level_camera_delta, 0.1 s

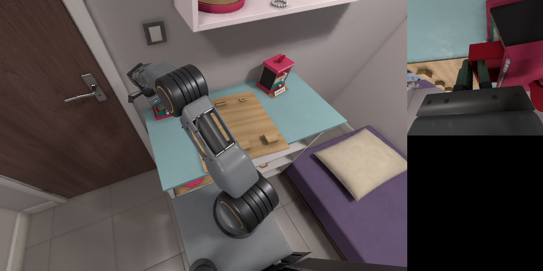R -200 596 567, 22 97 10, -37 -1 93, 14. Base. Camera 1536, 0 83 55, 100 0 0

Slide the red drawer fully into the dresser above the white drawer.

R499500501511497504500 B500500500
